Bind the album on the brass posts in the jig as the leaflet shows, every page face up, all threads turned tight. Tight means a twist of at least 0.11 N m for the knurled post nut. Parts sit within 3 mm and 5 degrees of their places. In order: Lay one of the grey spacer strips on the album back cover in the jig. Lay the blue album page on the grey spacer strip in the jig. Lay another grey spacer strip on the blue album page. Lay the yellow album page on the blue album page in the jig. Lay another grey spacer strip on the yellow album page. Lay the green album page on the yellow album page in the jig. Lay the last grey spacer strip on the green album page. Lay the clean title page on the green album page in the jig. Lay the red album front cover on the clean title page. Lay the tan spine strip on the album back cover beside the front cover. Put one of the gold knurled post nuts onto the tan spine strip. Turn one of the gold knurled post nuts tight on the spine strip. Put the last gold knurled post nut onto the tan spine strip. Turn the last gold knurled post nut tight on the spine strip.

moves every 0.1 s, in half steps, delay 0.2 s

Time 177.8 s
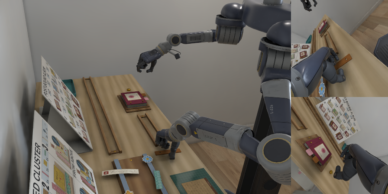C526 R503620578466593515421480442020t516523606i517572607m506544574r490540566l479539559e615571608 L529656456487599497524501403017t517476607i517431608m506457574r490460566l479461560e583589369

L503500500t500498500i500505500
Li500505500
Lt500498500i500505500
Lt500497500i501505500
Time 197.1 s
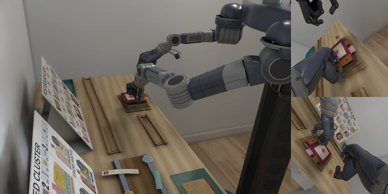C526 R503620578466593515421480442020t516523606i517572607m506544574r490540566l479539559e615571608 L496645544491600499533502406009t518470607i518438608m507455563r490457556l478458550e534585447

Lm500501501r500500501l500500501
L502500499i501504498
L502502499t500499498m500501502r500500502l501501502
L502504499m500500502r500501501
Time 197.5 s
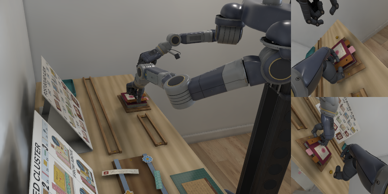C526 R503620578466593515421480442020t516523606i517572607m506544574r490540566l479539559e615571608 L496645544491600500533503406009t517470607i518437608m507455563r490457556l478458551e535585446

L503504497r500501501
L503504497m500500502r500501501l500500501
L503504497
L502504499t499499500
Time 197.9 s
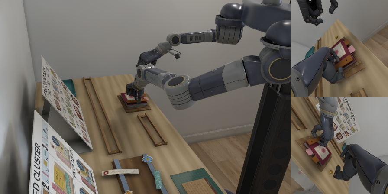C526 R503620578466593515421480442020t516523606i517572607m506544574r490540566l479539559e615571608 L496646544491600500533503406009t517470606i518437608m507456565r490458558l479459552e535586447

L502504499r500500501
L503504497
L503504497l501500501
hold
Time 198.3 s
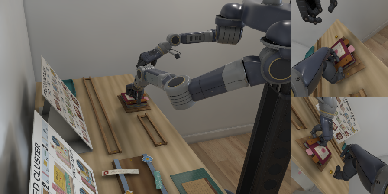C526 R503620578466593515421480442020t516523606i517572607m506544574r490540566l479539559e615571608 L496648544491600500533503406009t517470607i518438608m507456566r490458559l478459553e535586447

hold
Lt500499499i500502499
Lt499500500i500501500l500500499
Lt500502500i500498500
Lt500504501i500497500
